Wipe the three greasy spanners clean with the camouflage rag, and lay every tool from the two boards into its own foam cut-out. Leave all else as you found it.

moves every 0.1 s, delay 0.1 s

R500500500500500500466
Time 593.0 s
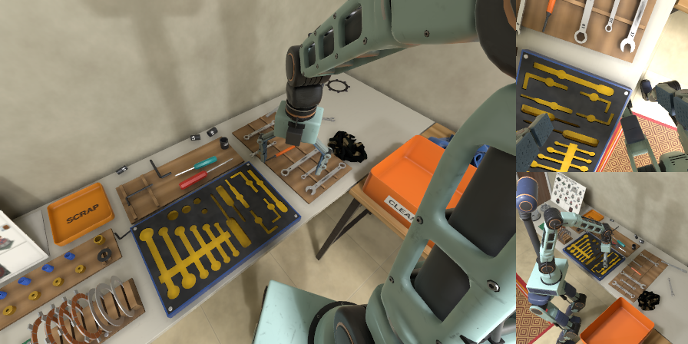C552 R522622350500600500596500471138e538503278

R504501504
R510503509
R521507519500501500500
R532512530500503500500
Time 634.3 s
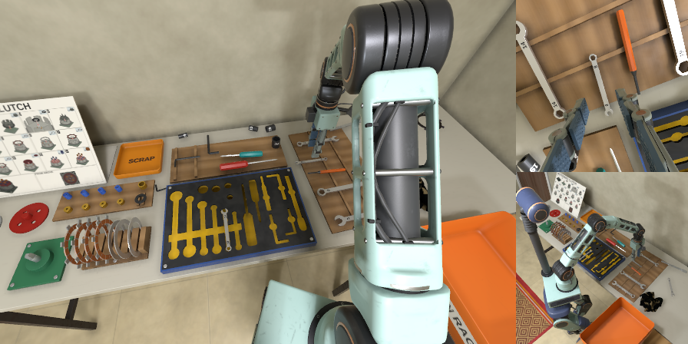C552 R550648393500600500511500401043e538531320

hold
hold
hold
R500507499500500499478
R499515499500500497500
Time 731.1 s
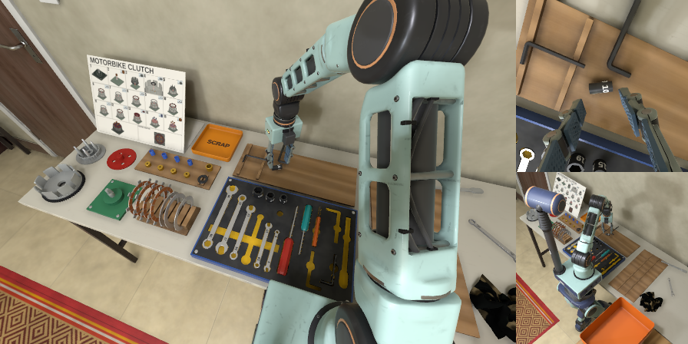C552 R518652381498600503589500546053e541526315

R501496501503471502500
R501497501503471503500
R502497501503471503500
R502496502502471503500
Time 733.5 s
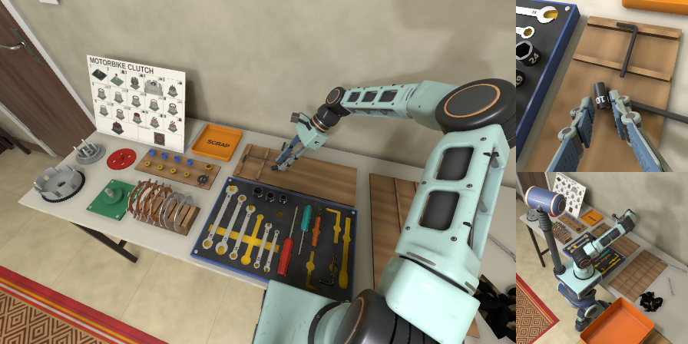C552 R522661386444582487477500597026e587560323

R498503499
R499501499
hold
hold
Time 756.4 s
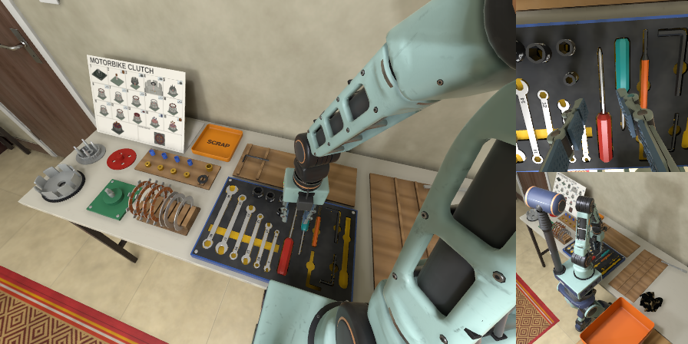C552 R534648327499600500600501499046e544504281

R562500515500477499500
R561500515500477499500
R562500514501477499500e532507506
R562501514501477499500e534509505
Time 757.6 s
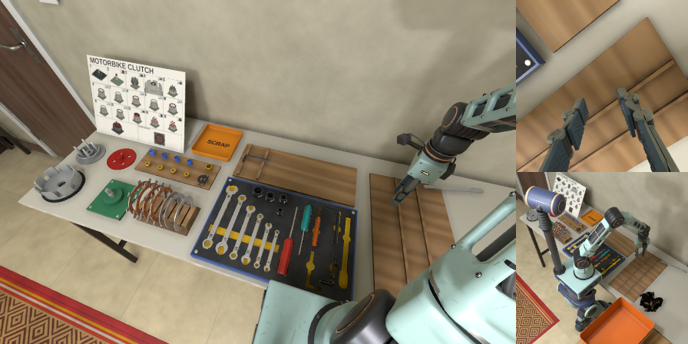C552 R615648346499600499555501584046e588522287

R561500514501478499500
R561501514501478499500
R561500515501479499500
R562500515501483499500
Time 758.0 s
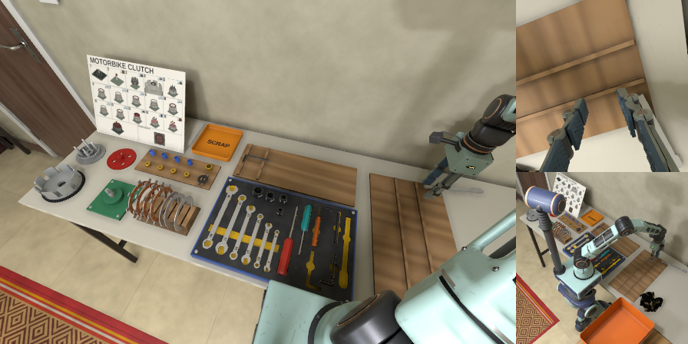C552 R641648352499600500524501597046e603536289

R561500515501487499500
R554501513500492499500
R550500513500495499500
R538501511
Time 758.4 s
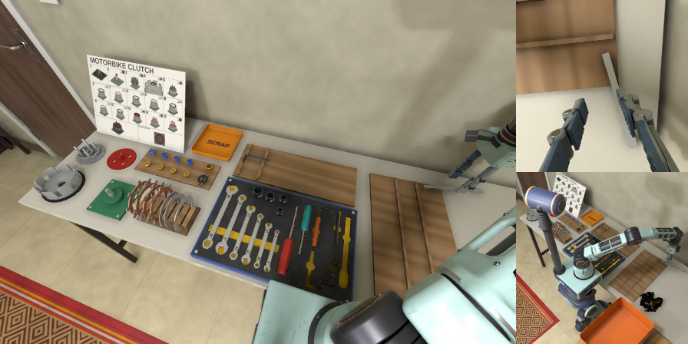C552 R666648358499600499507501600046e612558296

R528503508
R515503505
R506502503
hold
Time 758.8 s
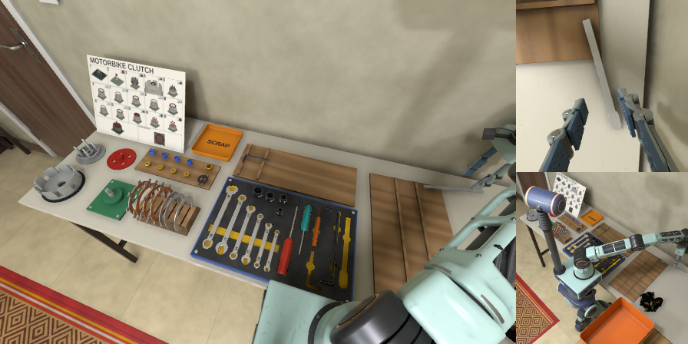C552 R676650361499600500506501600046e613570301

hold
R499506501500500499478
R497514502
R495521503500500498500
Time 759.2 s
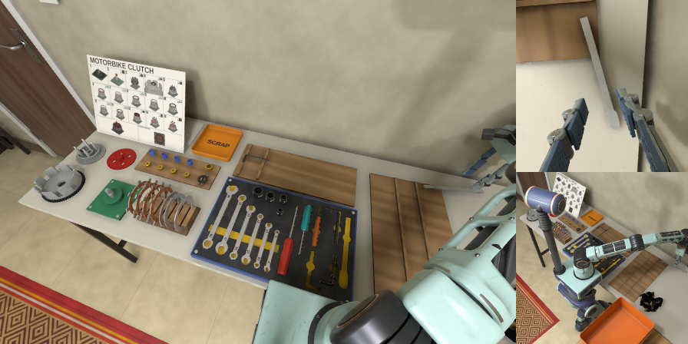C552 R676652361500600500506500600038e613570301

R495525504
R497523503
R499518502501500499500
R499512500
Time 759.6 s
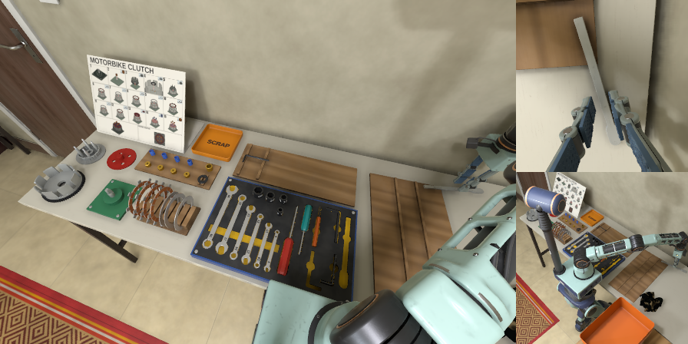C552 R674661362502600499506500600024e613571301

R500507500500500500476
hold
hold
hold
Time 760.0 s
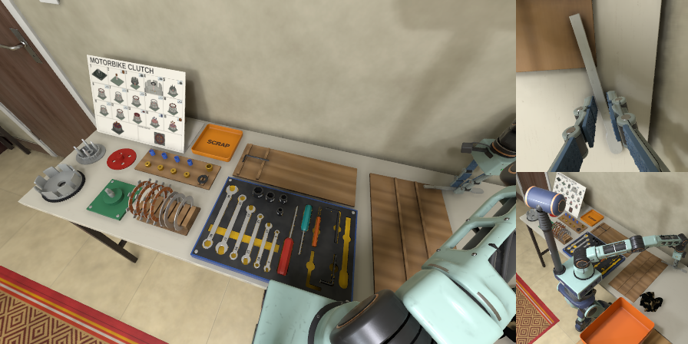C552 R674664362502600500506500600012e613572301

hold
hold
R500498500
R500491500
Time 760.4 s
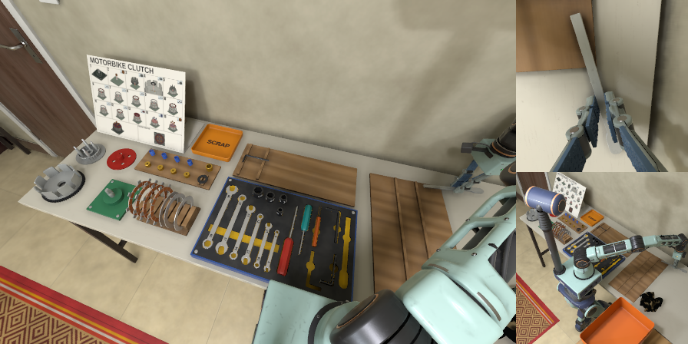C552 R674664362502600500506500600011e614572301

R499482500
R497469499500504500500
R494462497500509500500
R485469491500516499500
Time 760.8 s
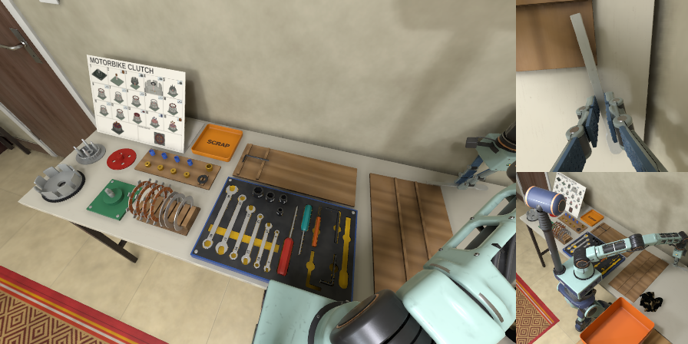C552 R673655362502600500510500599011e612564300

R475482486500524499500
R470492484500528500500
R468497483499530500500
R468499483499531500500
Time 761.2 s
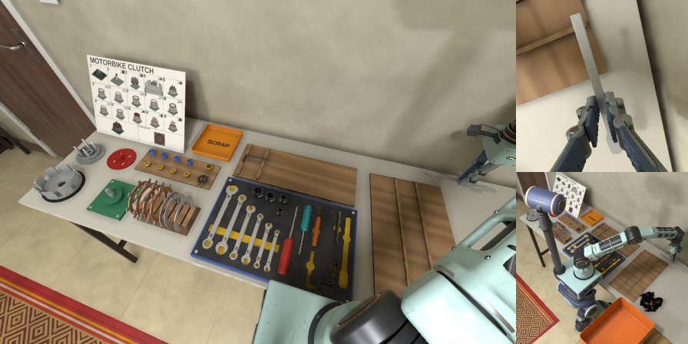C552 R663648356504600499545499589011e606544294

R468499484499531500500
R468499484499531500500
R468499484499531500500
R469498483499531500500
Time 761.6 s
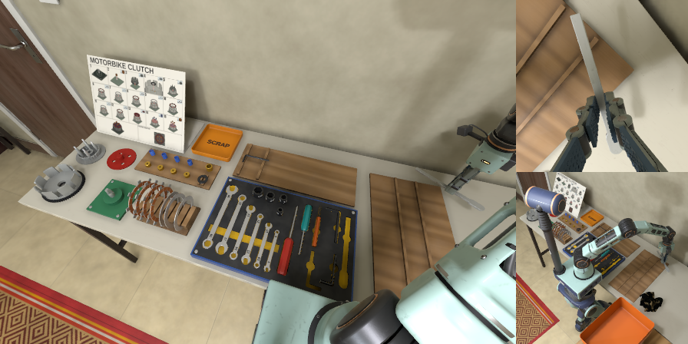C552 R649648349504600497580499560011e597532292

R468499483499531501500
R468499483499532501500
R468499484499531500500
R467499484499531500500
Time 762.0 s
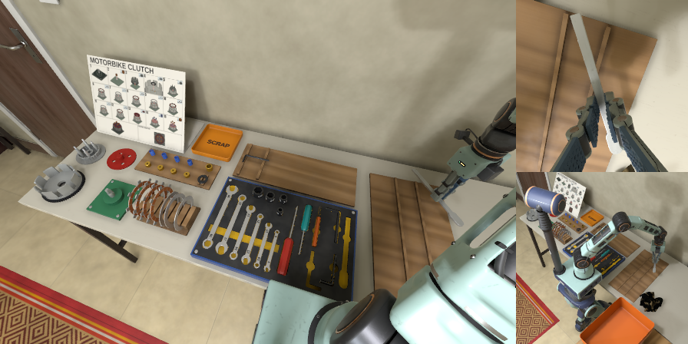C552 R635647342501600495599500516011e587524291

R466499483499530501500
R462498480499525501500
R459498479499518501500
R466499483499510501500
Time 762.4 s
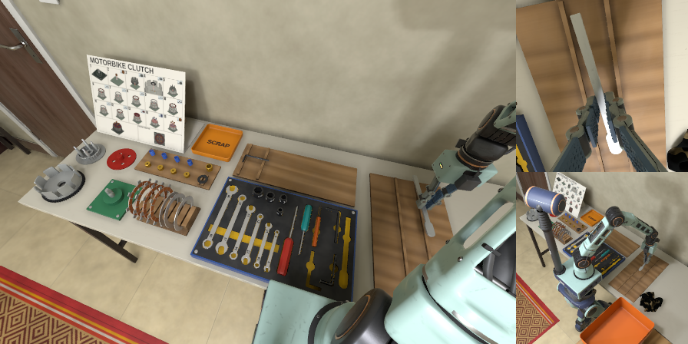C552 R619647334499600494597500476011e577516288

R478500489
R490500495
hold
hold
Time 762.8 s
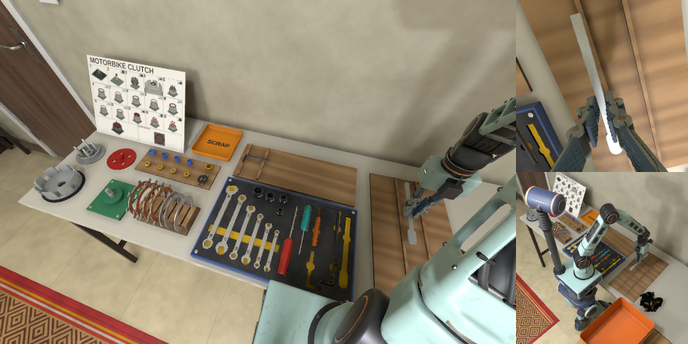C552 R611647330498600493596500470011e574514287

hold
hold
B497503500
B491509500
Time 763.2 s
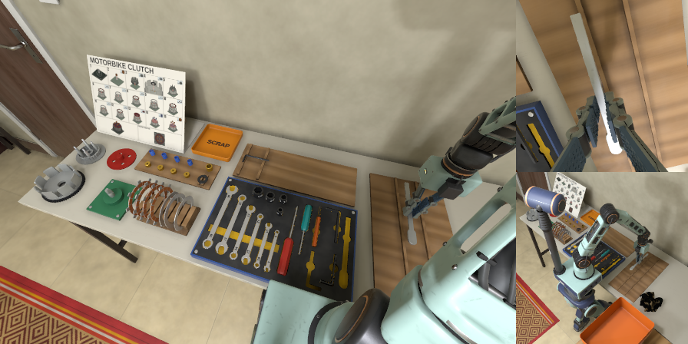C552 R611647330497600493596501471011e574514287

R499499499500500499500 B485516500
B480522500
B476526500
B472530500
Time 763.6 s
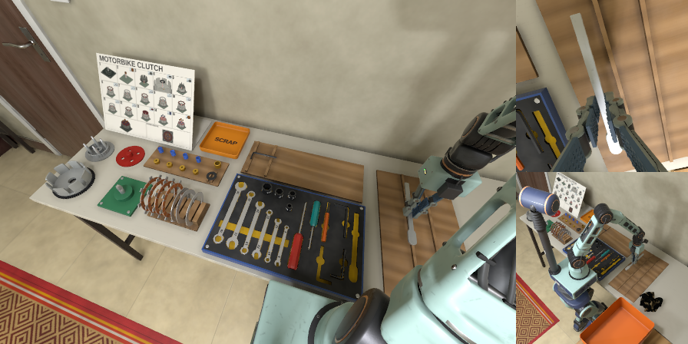C552 R611647329498600493596500471011e574514287

B469533500
B468535500
B468534500
B469533500
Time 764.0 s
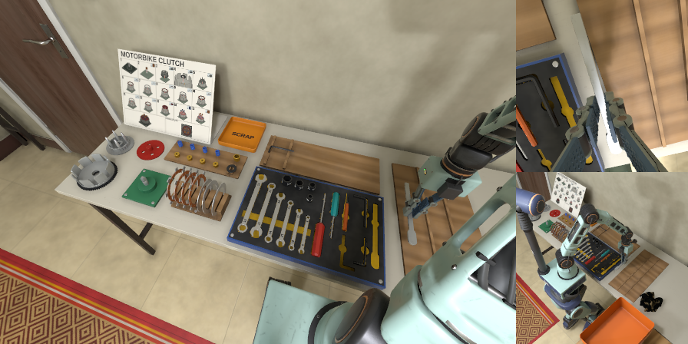C552 R611647330498600493596500471011e574514287

B471531500
B475527500
B479523500
B483518500
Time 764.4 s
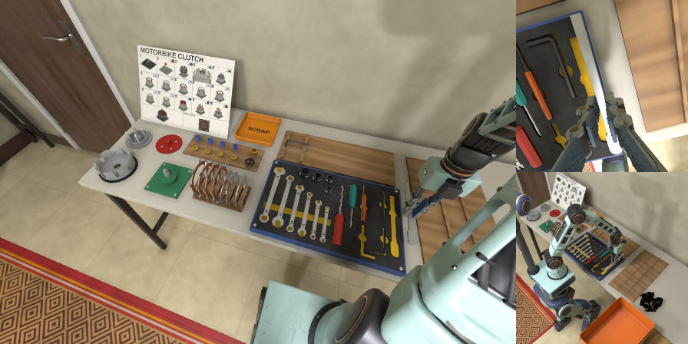C552 R611647330498600493596500471011e574514287

B489511500
B495505500
hold
hold
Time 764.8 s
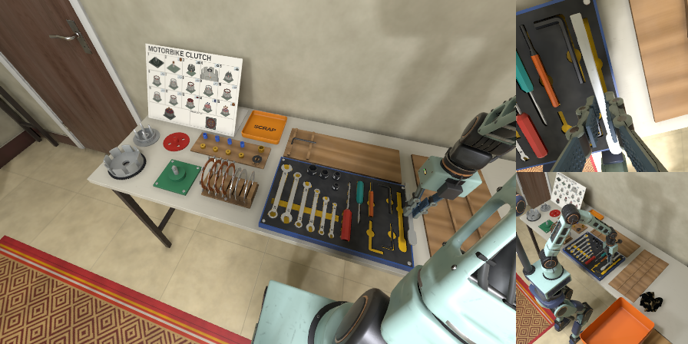C552 R611647330498600493596500471011e574514287

hold
hold
R500504500
R500508500
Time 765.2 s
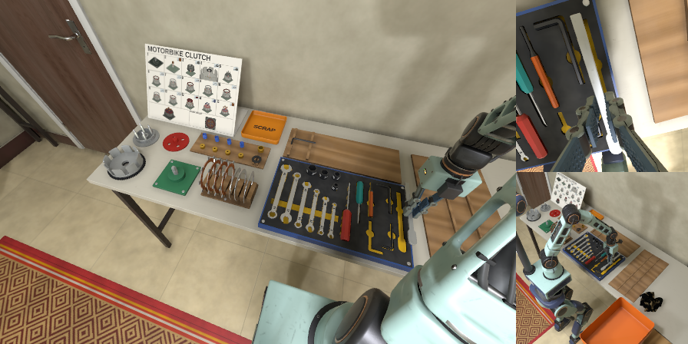C552 R611647330498600493596500471011e574514287

R500514499
R500517499
R500517500
R500515500499501500500
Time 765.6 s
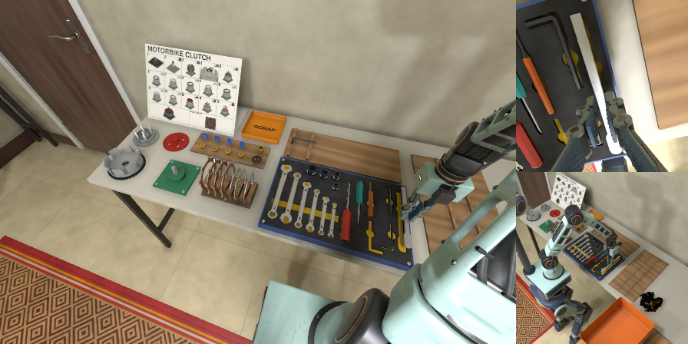C552 R611654329498600493596500471011e577517290

R500511500
R500508500500500500500
R500505499
R500504499500500500510
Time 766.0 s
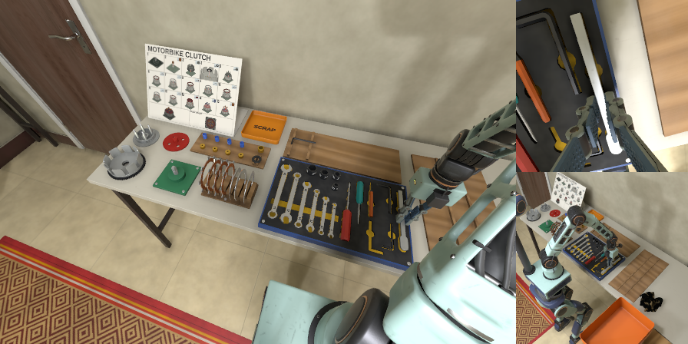C552 R611658329498600492595500470011e579519293

R500502500500500500509
hold
hold
R500499500500500500520
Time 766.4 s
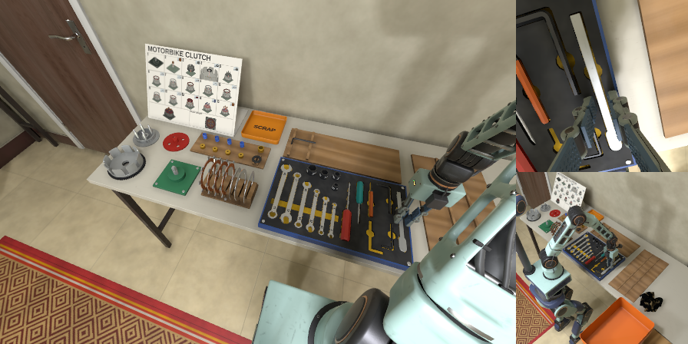C552 R611659329498600492595500470021e579519293

R500492500
R499484501
R495477507500501500500
R489474516500503500500
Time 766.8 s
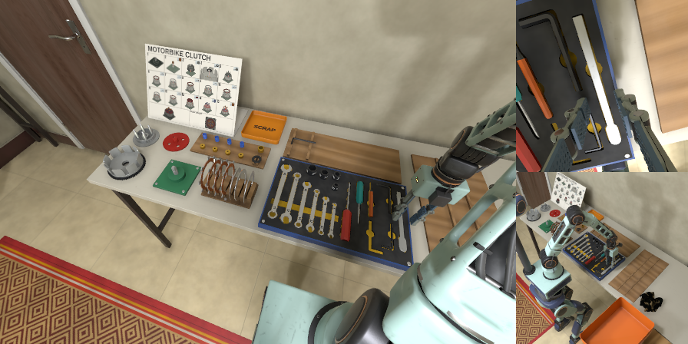C552 R610653331498600493595500470041e576516291

R479482529500508500500
R470493540501515500500
R466499547501522500500
R464500549501528500500
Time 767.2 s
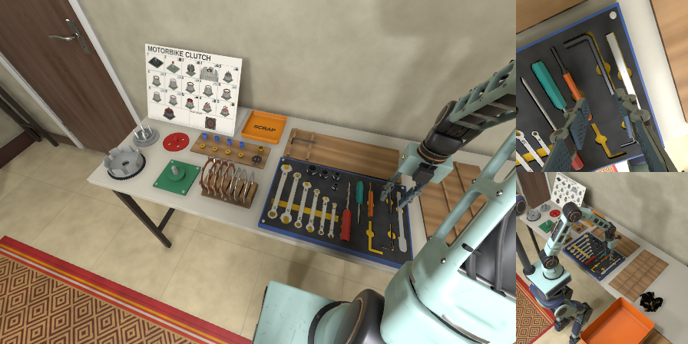C552 R599648346497600494587500450041e569517296

R464500550501530499500
R463500550501531499500
R464500550502530499500
R465499549502530498500
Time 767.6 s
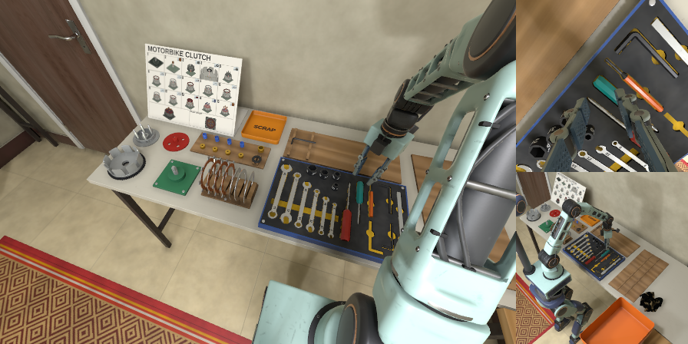C552 R583648368496600497556499417041e560522308

R464499550502531498500
R463500551501531499500
R464500550501530499500
R464500550501530498500
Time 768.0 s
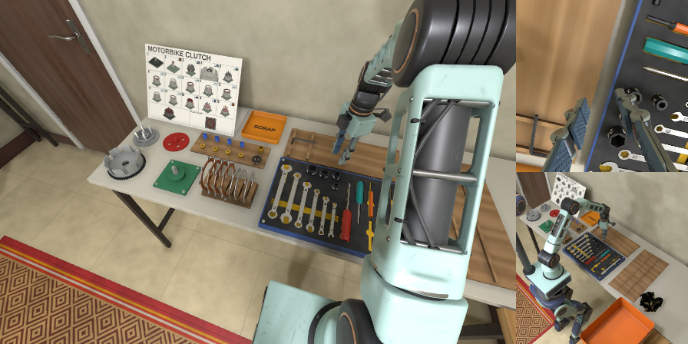C552 R567647390498600499513499401041e548531319

R463499550501529498500
R465500549501526499500
R466500548501519499500
R469500543501510499500
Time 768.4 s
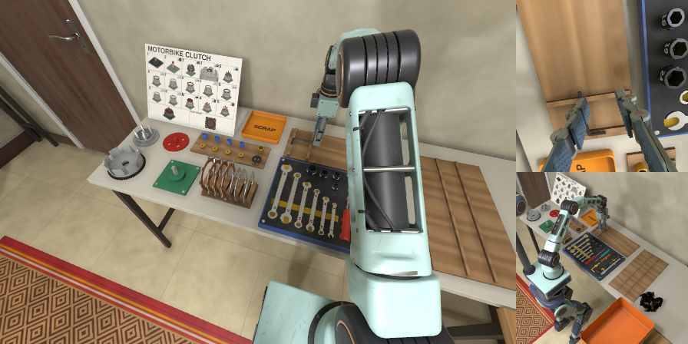C552 R551647411500600499476499403041e538547330

R477499532501504500500
R486500520
R494500510
hold
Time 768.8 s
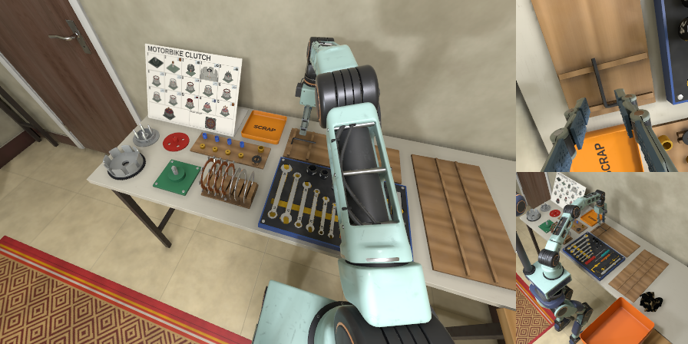C552 R544647421500600499472499404041e537559336

R500499501
hold
hold
hold
R501499501
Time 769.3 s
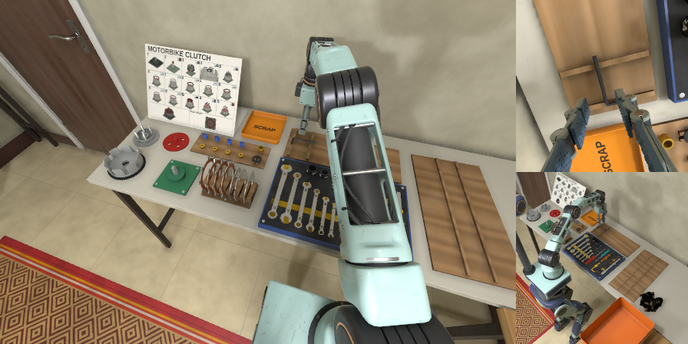C552 R544647421500600500472500404041e537559336

hold
hold
hold
R500507499500500500478
R501515499500501500500
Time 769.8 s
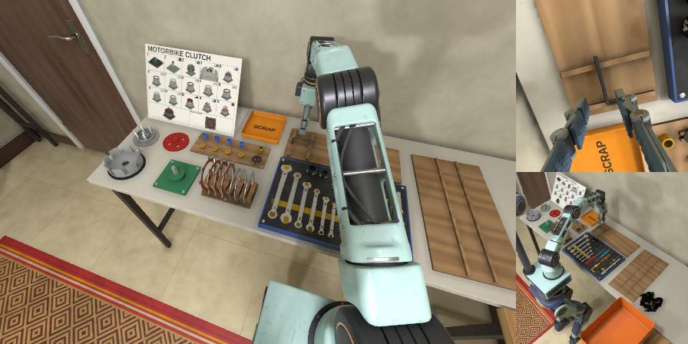C552 R544647421500600500472500404041e537559336

R501522499
R501525498500502500500
R500523498
R500518499
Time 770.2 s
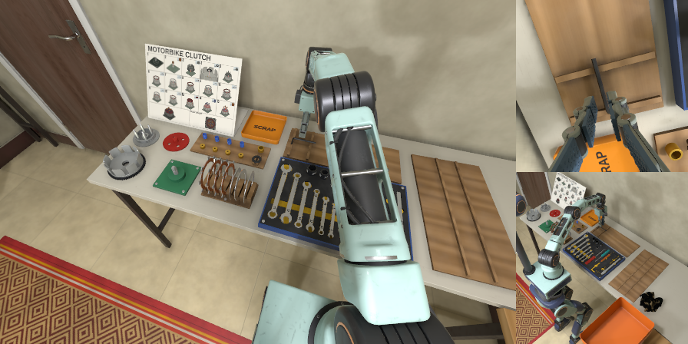C552 R545657420500600499470499405019e537562337

R500512500
R501508500500500500482
hold
R500500500
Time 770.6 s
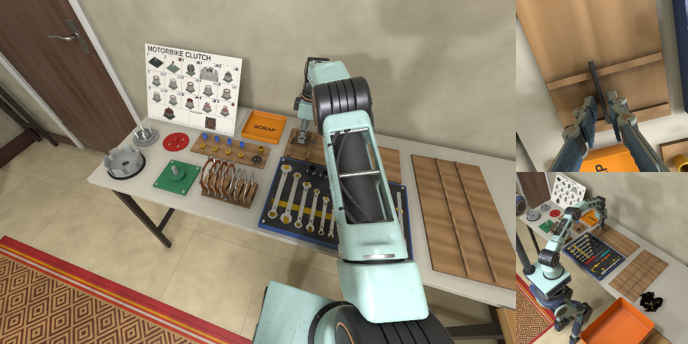C552 R545662420500600499470499405015e537564337

hold
hold
hold
R500499500
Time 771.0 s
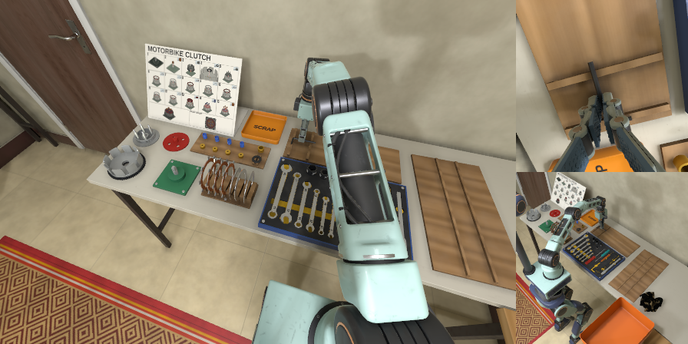C552 R545662420500600500470499405005e537564337

R500492500
R500484499
R502473496501499500500
R504469490500497500500
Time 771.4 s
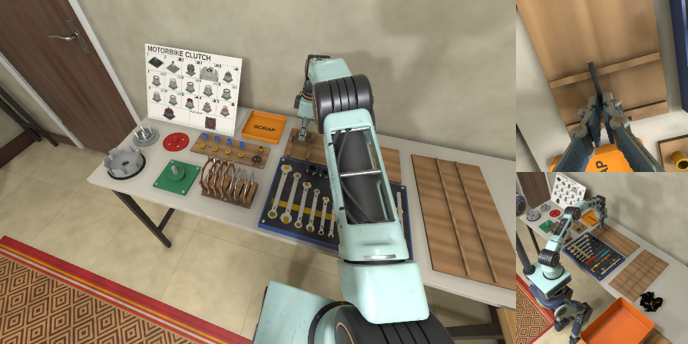C552 R545657420500600500470500405005e537559336

R508475477500494500500
R513487463499489500500
R518495451499481500500
R521498445499475500500
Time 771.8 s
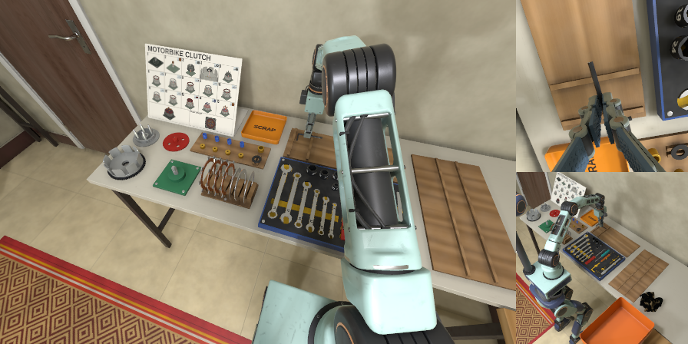C552 R549648408500600501483501401005e538540326

R521500442499473500500
R522501441499471499500
R521501441498471500500
R520500443498472500500
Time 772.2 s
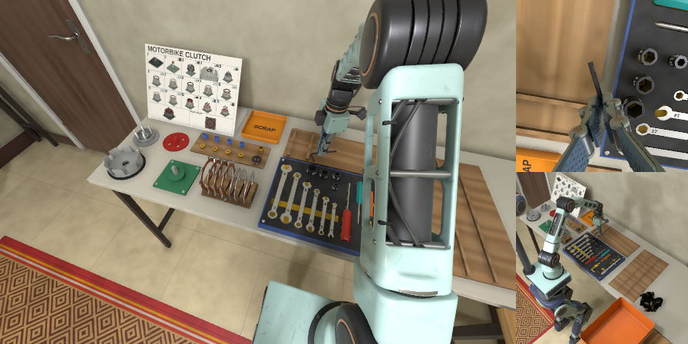C552 R558648383500600501525501403005e544523312

R520500444498472500500
R521500443499471500500
R521500444499471500500
R521500442499471500500
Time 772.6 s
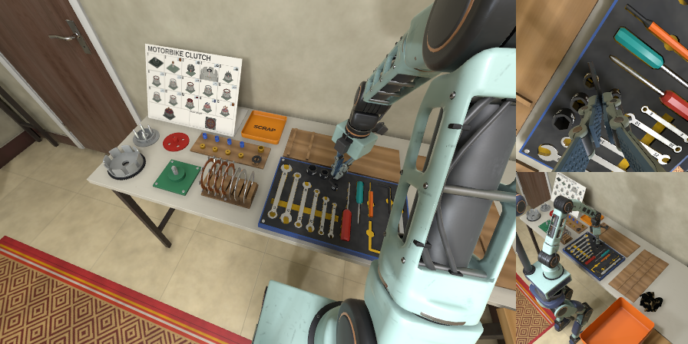C552 R568648359500600501563501422005e552513298

R521500442499471500500
R521500443499472500500
R521500444499475500500
R520501446499480500500
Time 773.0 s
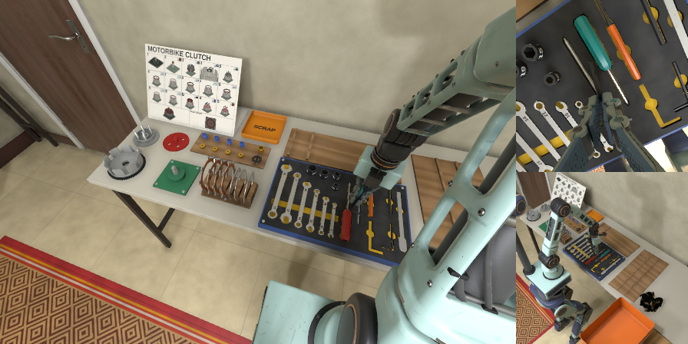C552 R577648334500600501589501455005e557507283

R516508455499487500500
R511514468498494500500
R507518482
R503517492
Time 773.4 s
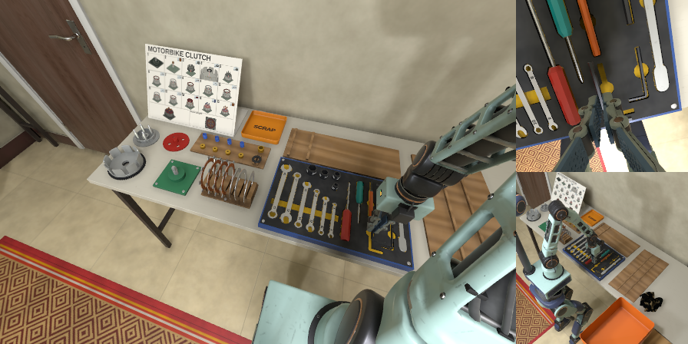C552 R583652317499600500596501470005e561506280

R501510498500500499500
hold
hold
R500503501
